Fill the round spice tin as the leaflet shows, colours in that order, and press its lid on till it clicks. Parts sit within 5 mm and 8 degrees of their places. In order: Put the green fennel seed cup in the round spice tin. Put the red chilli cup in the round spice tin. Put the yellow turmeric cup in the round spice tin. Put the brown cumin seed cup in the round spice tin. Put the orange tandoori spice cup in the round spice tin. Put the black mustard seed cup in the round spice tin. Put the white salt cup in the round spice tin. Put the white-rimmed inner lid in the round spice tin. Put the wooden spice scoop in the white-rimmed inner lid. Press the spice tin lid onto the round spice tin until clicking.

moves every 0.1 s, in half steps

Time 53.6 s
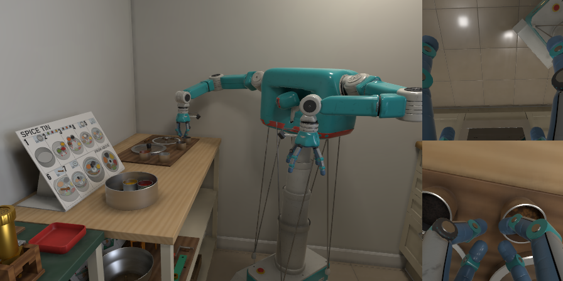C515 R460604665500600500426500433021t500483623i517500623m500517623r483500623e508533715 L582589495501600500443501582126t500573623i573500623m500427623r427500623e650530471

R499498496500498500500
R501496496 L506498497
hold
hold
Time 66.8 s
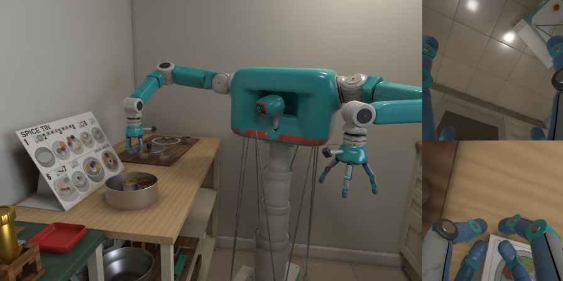C515 R414604579500600500438500421020t500483623i517500623m500517623r483500623e442518634 L601589455501600500413500549126t500573623i573500623m500427623r427500623e673530464

L498498499 B493498440
L498498499 B493497437
B494495440
B495493450
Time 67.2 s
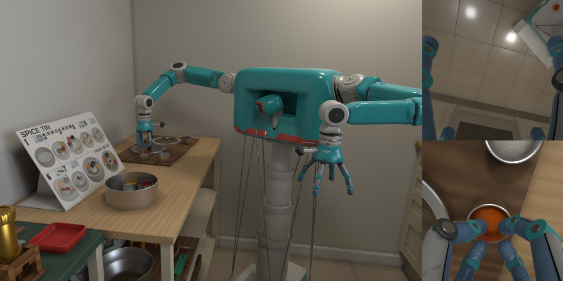C515 R419605608500600500426500432020t500483623i517500623m500517623r483500623e456517657 L583589454501600500422501562126t500573623i573500623m500427623r427500623e656530452

B497492465
hold
R500498498
R500496498 L504498500
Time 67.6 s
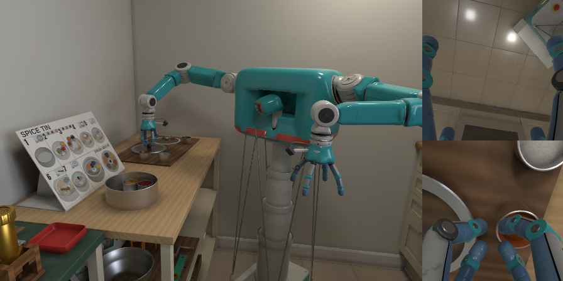C515 R421605614500600500424500435020t500483623i517500623m500517623r483500623e462517664 L579589454501600500424501565126t500573623i573500623m500427623r427500623e650530448

hold
hold
hold
hold
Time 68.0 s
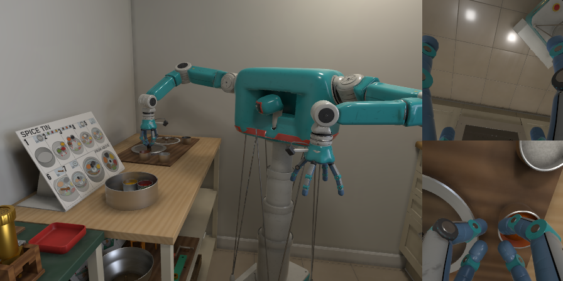C515 R421604614500600500423500436020t500483623i517500623m500517623r483500623e463518665 L579589454501600500425501566126t500573623i573500623m500427623r427500623e650530448

L502496502
hold
hold
R489504491 B500500500
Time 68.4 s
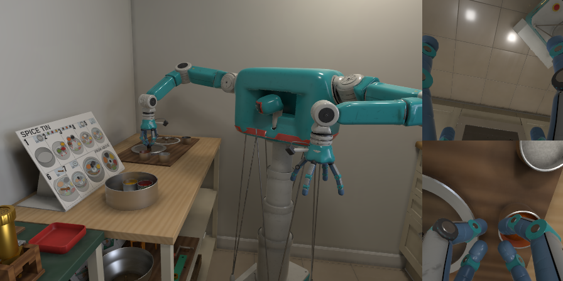C515 R421605614500600500423500436020t500483623i517500623m500517623r483500623e463518665 L579589455501600500425501566126t500573623i573500623m500427623r427500623e650530448

R478514484
R481524488
R490532495t500504500i496500500m500497500r504500500
R496530500t500505500m500496500
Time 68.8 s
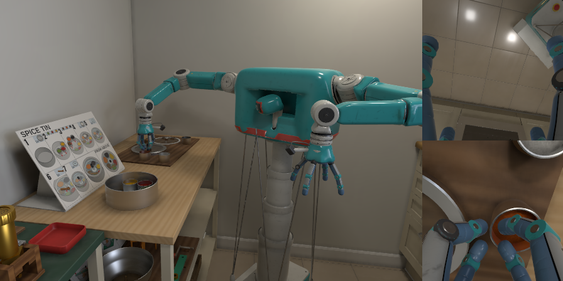C515 R418610612501600500423500436019t500484623i517500623m500517623r484500623e461526663 L579589455501600500425501566126t500573623i573500623m500427623r427500623e650530448

R500522500t500505500i496500500m500496500r505500500
R502510500t500505500i495500500m500496500r505500500
Rt500505500i495500500m500496500r505500500
Rt500505500i495500500m500495500r505500500
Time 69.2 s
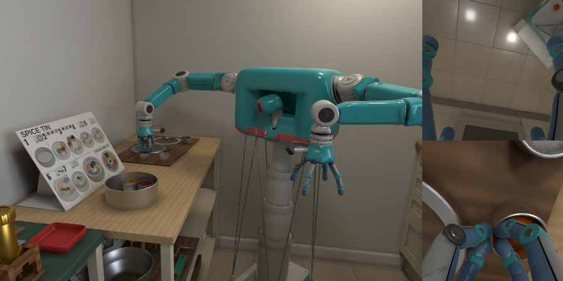C515 R418613612501600500423500436009t500490623i512500623m500512623r489500623e460529662 L579589455501600500425501566126t500573623i573500623m500427623r427500623e650530448

Rt500499500i495500500m500495500r506500500
Rt500499500i499500500m500495500r501500500
Rt500504498i495500497m500496498r505500497
Rt500511494i487500492m500489493r513500492
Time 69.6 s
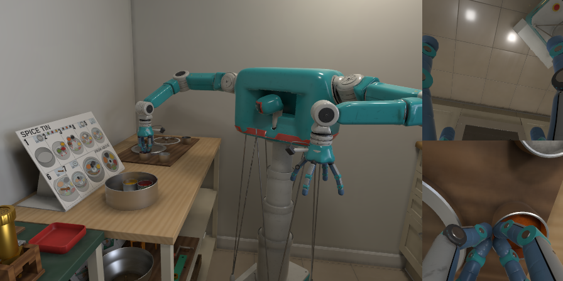C515 R418613612500600500423500436005t500491623i509500623m500509624r491500624e460529662 L579589455501600500425501566126t500573623i573500623m500427623r427500623e650530448

Rt500516491i479500486m500481486r521500486
Rt500517490i478500485m500478485r523500484
Rm500480486
hold
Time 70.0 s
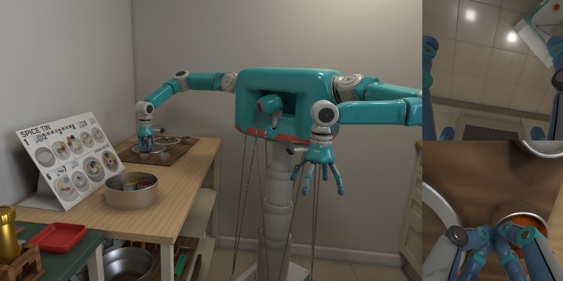C515 R418613612500600500423500436001t500493623i508500622m500508622r493500623e460529662 L579589455501600500425501566126t500573623i573500623m500427623r427500623e650530448

Rr521500485
R500494502i480500486
R500476502
R500452500
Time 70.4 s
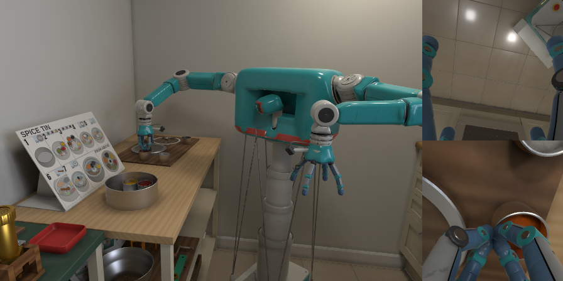C515 R418611612500600500423500436001t500493623i508500622m500508622r493500622e460527663 L579589455501600500425501566126t500573623i573500623m500427623r427500623e650530448

R502424500
R502406500
R502412500
R502432500
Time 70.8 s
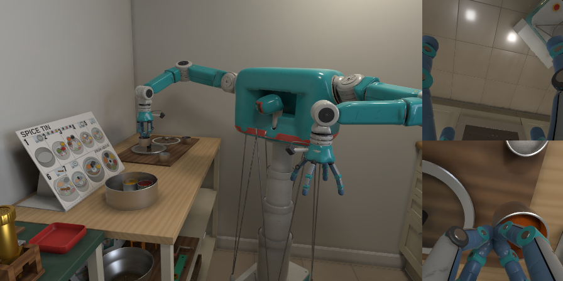C515 R418592612500600500423500436001t500493623i508500622m500508622r493500622e462515664 L579589455501600500425501566126t500573623i573500623m500427623r427500623e650530448

R500462502
hold
hold
R502498500
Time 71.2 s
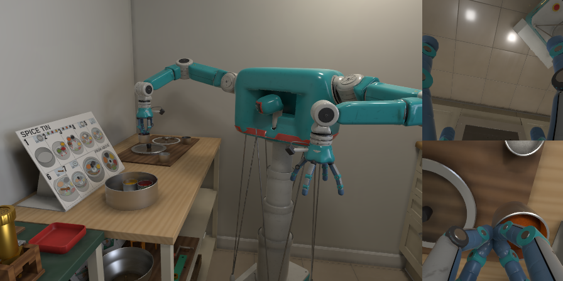C515 R418590612500600500423500436001t500493623i508500622m500508622r493500622e463512664 L579589455501600500425501566126t500573623i573500623m500427623r427500623e650530448

Rt500516490i480501487r521501486 B500500501
B503500511
B507500528
R498498496 L500500498 B510501547
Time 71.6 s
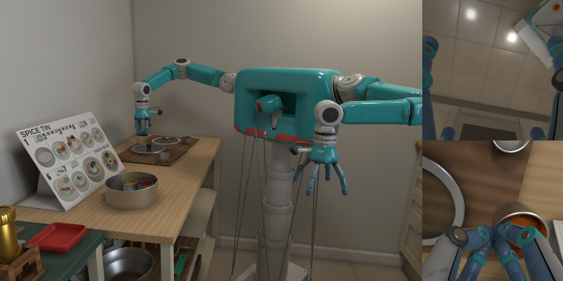C515 R415590604500600500426500432001t500493623i508500622m500508622r493500622e460512660 L583589453501600500422501563126t500573623i573500623m500427623r427500623e652530449

Rt500516489i480501487r521501486 L502500498 B512501559
R501496496500498500500i480501487r521501486 B512502560
R500498500i480501487r521501486 B511504551
Ri480501487m500481487r521501486 B508506533
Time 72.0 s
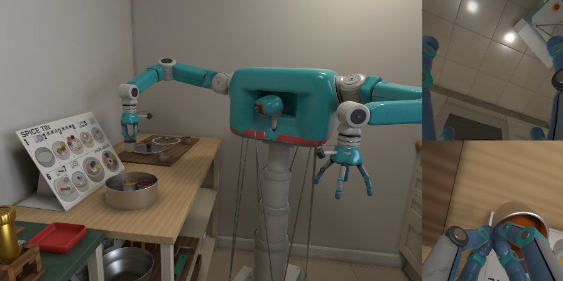C515 R409590573501600500439500421001t500493623i508500622m500508622r493500622e443512635 L599589452501600500413501549126t500573623i573500623m500427623r427500623e668530459

Ri480502487r521502486 B504507512
R502496507i480502487r520502486 L499496502
Ri480502487r520502486
Ri480502487r520502486
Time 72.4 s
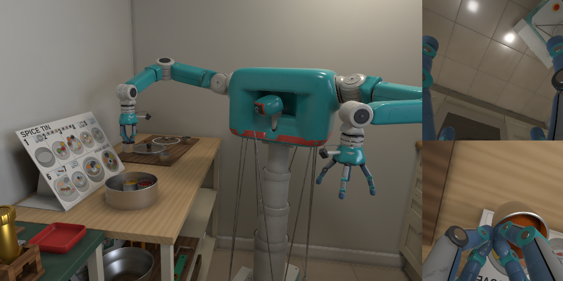C515 R408589571500600500440500420001t500493623i508500622m500508622r493500622e441512631 L599589452501600500412501548126t500573623i573500623m500427623r427500623e670530461

R499498497500502500500i480502487r520502486
Ri480502487r520502486
Ri480502487r520502486
Ri480502487r520502487
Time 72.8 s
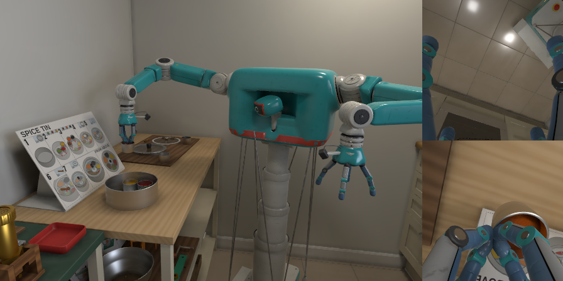C515 R408590571500600500439500421001t500493623i508500622m500508622r493500622e441512631 L599589451501600500412501548126t500573623i573500623m500427623r427500623e670530460

Ri480502487r520502487
Ri480502487r520502487
R501498496t500517489i480502487r520502487 B500500500
R507496479500506500500i480502487r520502486
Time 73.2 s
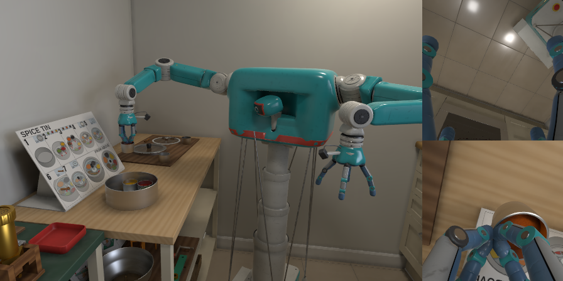C515 R408590569500600500439500421001t500493623i508500622m500508622r493500622e440512630 L599589451501600500412501548126t500573623i573500623m500427623r427500623e669530460

R509498453500512500500i480502487r520502487
R517498430500520500500i480503487m499481487r520503487
R522498413499526502500i480503487m499481487r520503487
R522498400499530502500i480503487m499481487r520503487
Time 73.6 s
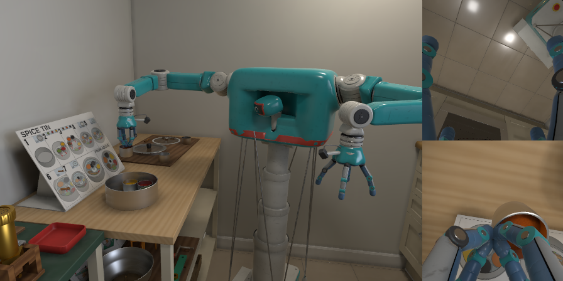C515 R412590553500600500427500432001t500493623i508500622m500508622r493500622e436525623 L599589451501600500412501548126t500573623i573500623m500427623r427500623e670530460

R523498396500534500500i480503487m499481487r520503487
R525498397500536500500i480503487m499481487r520503487
R524498401499536502500i480503487m499481487r520503487
R524498401497536501500i480503487r520503487
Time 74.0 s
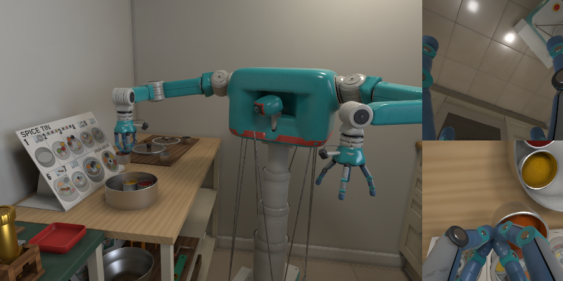C515 R417590531500600500411500454001t500493623i508500622m500508622r493500623e433537604 L599589451501600500412501548126t500573623i573500623m500427623r427500623e670530460

R523498398497536501500i480503487r520503487
R523498396499534502500i480503487r520503487
R525498399499532502500t500517488i480503487m499481487r520503487
R524504401498530499500i480503487m499481487r520503487
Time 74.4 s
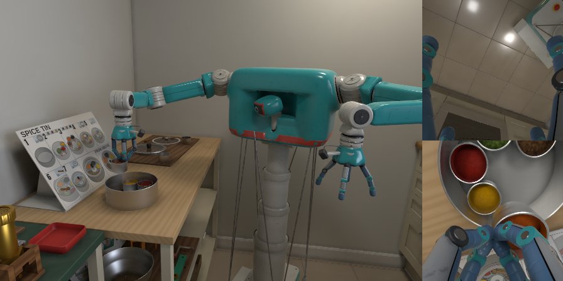C515 R422590508500600500403500478001t500493623i508500622m500508622r493500623e436542582 L599589451501600500412501548126t500573623i573500623m500427623r427500623e670530460

R522512406498524499500i480503487m499481487r520503487
R518518424499514502500i480503487m499481487r520503487
R513520447499506502500i480503487m499481487r520503487
R506512475i480503487r520503487
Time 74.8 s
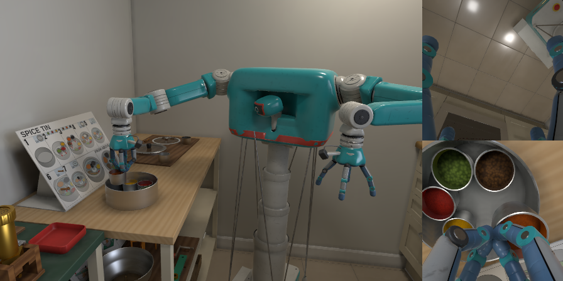C515 R425595493500600500401500487001t500493622i508500622m500508622r493500623e442544564 L599589451501600500412501548126t500573623i573500623m500427623r427500623e670530460

Ri480503487r520503487
R501496503i480504487r520504487
Ri480504487m499481488r520504487
R499500502i480504487r520504487
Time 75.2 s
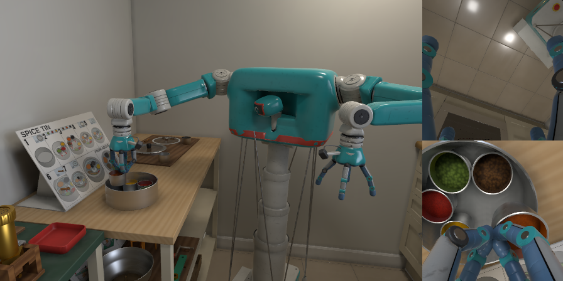C515 R425595493500600500401500487001t500493622i508500622m500508622r493500623e443545564 L599589451501600500412501548126t500573623i573500623m500427623r427500623e670530460

R496514507496500501500i480504487r520504487
R494528511493500502500i480504487m499480487r520504487
R496534507i480504487m499480487r520504487
R498538499i480504487m499480487r520504487
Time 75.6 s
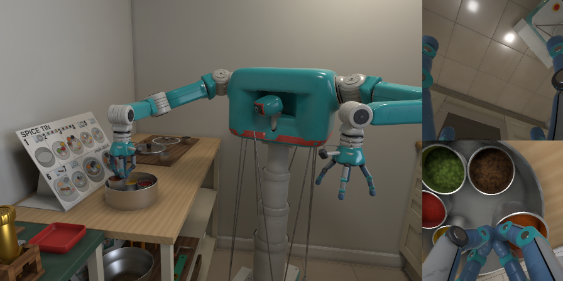C515 R424602494499600497401499487001t500493622i508500622m500508622r493500623e443548566 L599589451501600500412501548126t500573623i573500623m500427623r427500623e670530460

R501540498i480504487m499481487r520504487e506512496
R500540500i480504487m499481487r520504487
R500538500i480504487m499481487r520504487
R505536497i480504487m499481487r520504487
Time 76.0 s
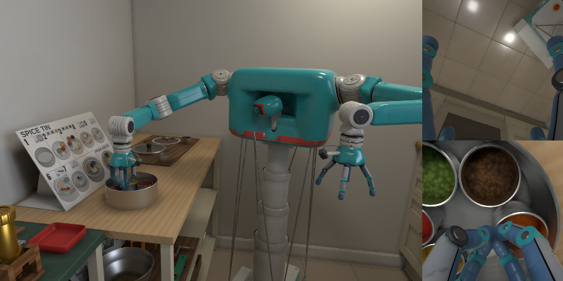C515 R424611493499600497401499487001t500493622i508500622m500508622r493500623e444551565 L599589451501600500412501548126t500573623i573500623m500427623r427500623e670530460

R503526499i480504487m499481487r520504487
R502518501i480504487m499481487r520504487
Ri480504487m499480487r520504487
R502500501i480504487m499480487r520504487
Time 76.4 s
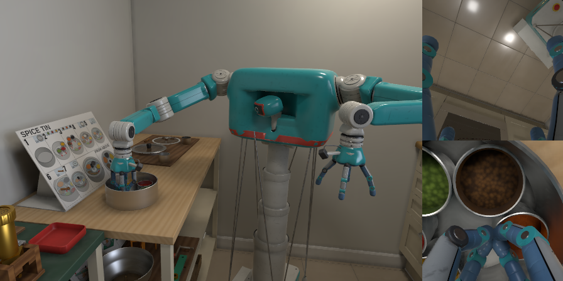C515 R424615493499600497401499487001t500493622i508500622m500507622r493500623e445553564 L599589451501600500412501548126t500573623i573500623m500427623r427500623e670530460

Ri480504487m499482488r520504487
Ri481504487m499481487r520504486
Rt500512492i486502491m499486491r515502491
Rt500504498i496501498m500496498r504501498
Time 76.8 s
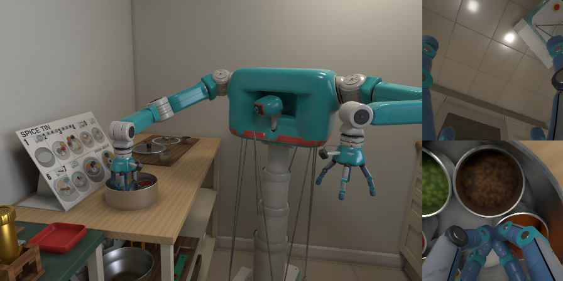C515 R424615493499600497401499487001t500493622i508500622m500508622r493500623e445553564 L599589451501600500412501548126t500573623i573500623m500427623r427500623e670530460

R501498503t500499500i501500500m500501500r499500500
Rt500498500i502500500m500502500r498500500
Rt500497500i503500500m500503500r497500500
Ri503500500m500503500
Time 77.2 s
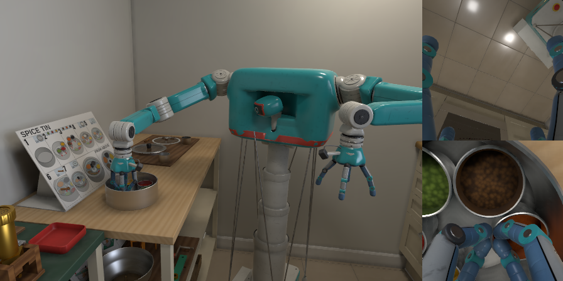C515 R424615493499600497401499487007t500490623i510500623m500510622r489500623e445553564 L599589451501600500412501548126t500573623i573500623m500427623r427500623e670530460

Rt500498500i503500500m500503500r498500500
R500490500i503500500
R500466500i501500500
R501440504t500496500i504500500m500504500r495500500
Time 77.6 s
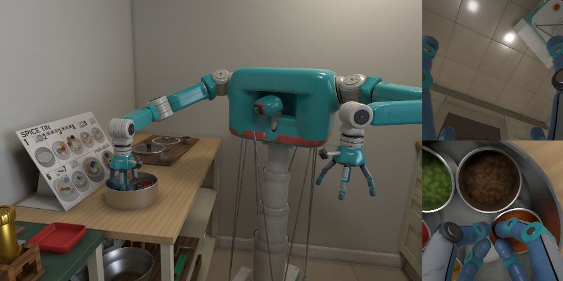C515 R424610493499600497401499487011t500488623i513500623m500512622r488500623e445552564 L599589451501600500412501548126t500573623i573500623m500427623r427500623e670530460

R500424521500498500500t500495500i504500500
R495422541500492500500m500504500
R492446569500480500500m500503501
R491474592502472501500
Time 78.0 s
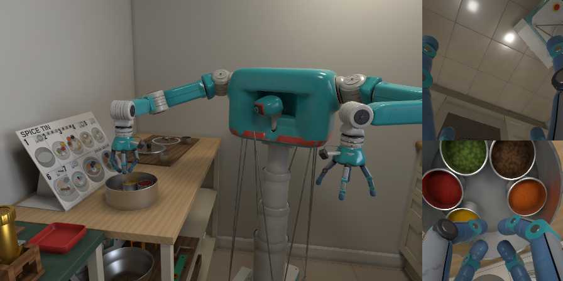C515 R423598501499600496402498480019t500483623i516500623m500516622r484500623e439547574 L599589451501600500412501548126t500573623i573500623m500427623r427500623e670530460

R490492602502466501500r499500500e472482600
R489498599503464499500
R490500596503464499500
R491500592503464499500
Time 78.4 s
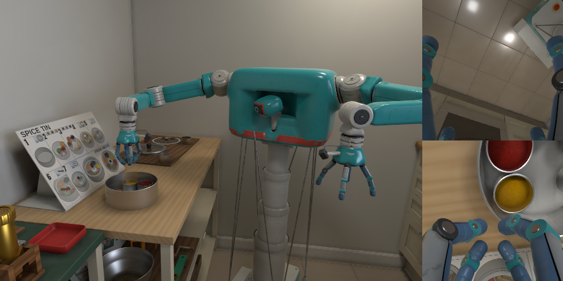C515 R421598525499600498412498452020t500483623i517500623m500517623r483500623e434543595 L599589451501600500412501548126t500573623i573500623m500427623r427500623e670530460

R490498589502464501500
R490500587500466500500
R491500585501466498500
R490500587503464499500
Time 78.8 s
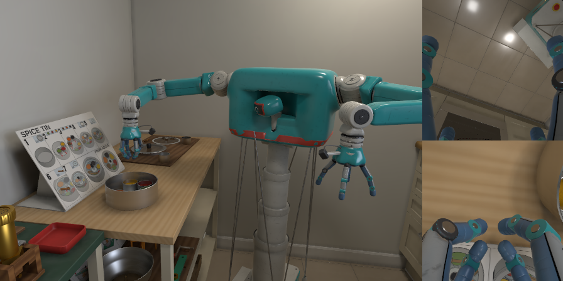C515 R418598544500600498428499431020t500483623i517500623m500517623r483500623e434536613 L599589451501600500412501548126t500573623i573500623m500427623r427500623e670530460

R490498589503464499500
R489498591503464499500
R490500594502464501500
R489502597500466500500
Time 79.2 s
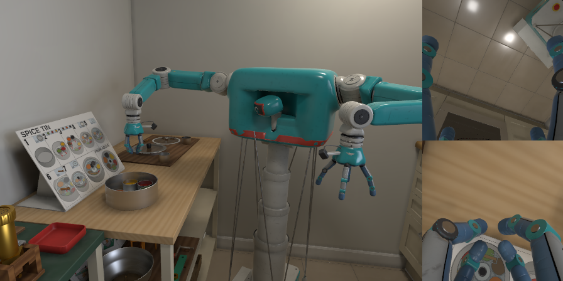C515 R416599564500600499449499414020t500483623i517500623m500517623r483500623e438523627 L599589451501600500412501548126t500573623i573500623m500427623r427500623e670530460

R488508601501468498500
R490516596503470499500
R492524577503482499500
R493526553500494500500
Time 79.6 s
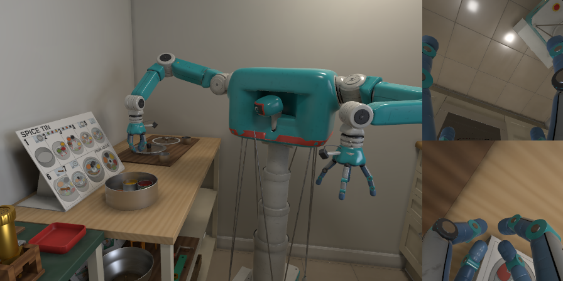C515 R414602581500600500464500407020t500483623i517500623m500517623r483500623e443507633 L599589451501600500412501548126t500573623i573500623m500427623r427500623e670530460

R497516528500498500500
hold
hold
hold
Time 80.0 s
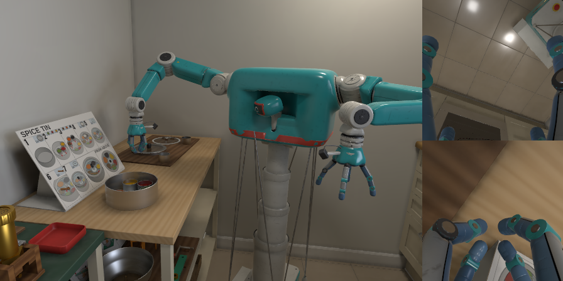C515 R414604584500600500465500406020t500483623i517500623m500517623r483500623e444506633 L599589451501600500412501548126t500573623i573500623m500427623r427500623e670530460

B498500496
B494500485
B488500469
R502498507 L501496504 B482500455
